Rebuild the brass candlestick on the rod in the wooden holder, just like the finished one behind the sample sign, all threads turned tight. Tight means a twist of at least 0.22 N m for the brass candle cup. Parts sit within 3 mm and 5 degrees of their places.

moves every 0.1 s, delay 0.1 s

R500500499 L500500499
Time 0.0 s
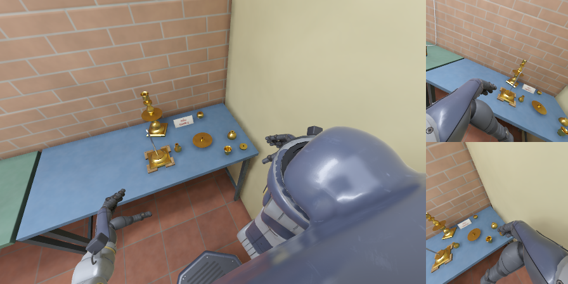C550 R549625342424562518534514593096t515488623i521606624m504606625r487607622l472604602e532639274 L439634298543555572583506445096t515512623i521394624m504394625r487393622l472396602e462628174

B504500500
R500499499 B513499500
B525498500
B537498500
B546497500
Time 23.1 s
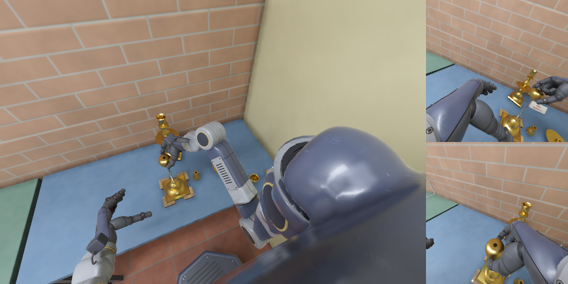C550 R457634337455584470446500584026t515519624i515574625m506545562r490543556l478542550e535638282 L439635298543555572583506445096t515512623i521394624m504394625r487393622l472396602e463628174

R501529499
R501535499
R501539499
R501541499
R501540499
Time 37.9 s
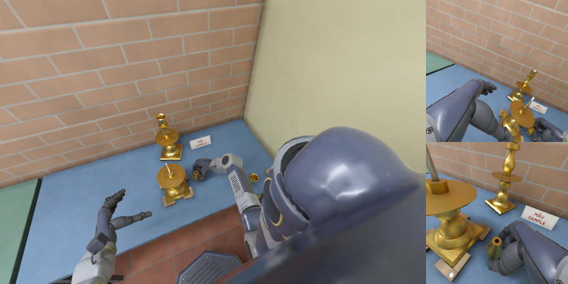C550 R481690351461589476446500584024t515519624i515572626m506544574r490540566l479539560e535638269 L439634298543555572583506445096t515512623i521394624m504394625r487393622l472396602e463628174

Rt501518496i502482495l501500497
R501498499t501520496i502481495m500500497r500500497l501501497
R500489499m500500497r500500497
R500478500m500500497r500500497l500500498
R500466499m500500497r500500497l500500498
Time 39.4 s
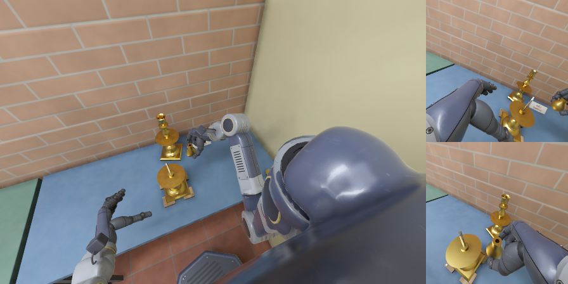C550 R478635350463589474443500582022t515521624i515571625m507545563r490542556l478542551e535638284 L439634298543555572583506445096t515512623i521394624m504394625r487393622l472396602e462628174

R465478478
R463493476500499500500
R466504479
R475508484
R484507489
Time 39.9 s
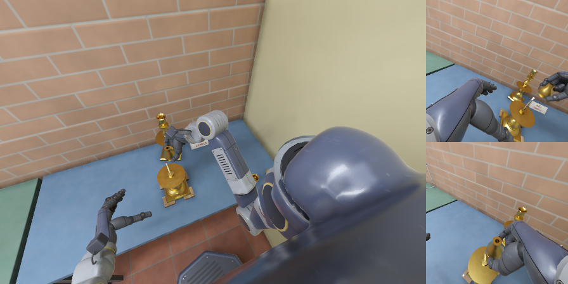C550 R460629339463589473441500581022t515521624i515571625m507545563r490543556l478542551e533637290 L440635298543555572584506445096t515512623i521394624m504394625r487393622l472396602e463628174

R493503494
hold
R501499500
hold
R501500499
R501502499
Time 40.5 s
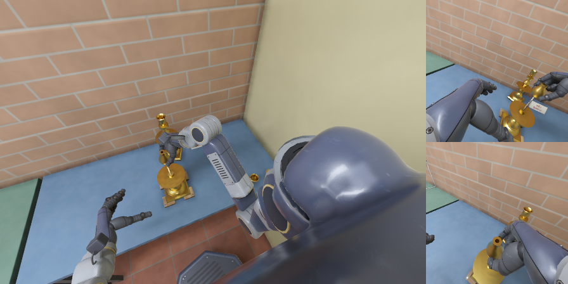C550 R457631337463589473441500581022t515521624i515571625m507545563r490543556l478542551e533637288 L439635298543555572583506445096t515512623i521394624m504394625r487393622l472396602e463628174

R500505499
R500506499
R501506499
R501507499
R501511499t500519495
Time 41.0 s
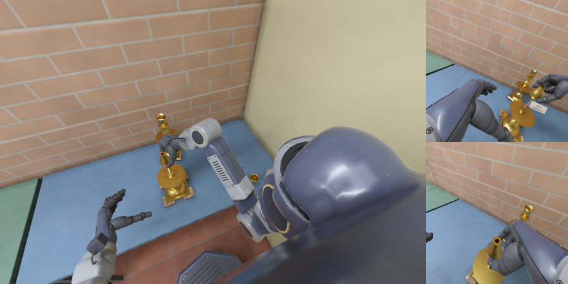C550 R457634337463589473441500581022t515521624i515571625m507545563r490543556l478542551e533638286 L439635298543555572583506445096t515512623i521394624m504394625r487393622l472396602e463628174

R501521499
R501531500
R501533499
R501530499500500500500
R500521500
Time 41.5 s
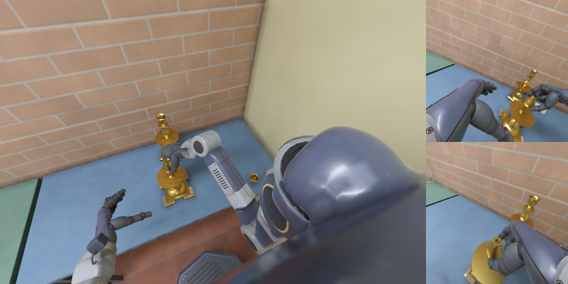C550 R457647337463589473441500581022t514521624i515571625m507545563r490543556l478542551e536639277 L439635298543555572583506445096t515512623i521394624m504394625r487393622l472396602e463628174

R500512499
R501504499
hold
hold
hold
hold
